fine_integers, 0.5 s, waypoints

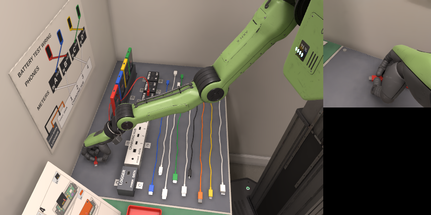R 660 -132 4, 12 29 -95, 93 -37 0, 0, tips 18 37 107, 19 56 108, 7 44 74, -10 40 66. Base. Camera 526 412 824, -13 -68 -73, -98 18 0
65955,-13217,390,-24299,-16531,-3933,0,1784,3690,10670,1850,5625,10804,660,4394,7440,-995,4035,6634,0,0,0

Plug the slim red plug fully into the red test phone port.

66083,-13966,390,-24262,-16476,-3846,0,1795,4192,10481,1950,5108,10620,661,4394,7240,-995,4035,6434,14,0,0
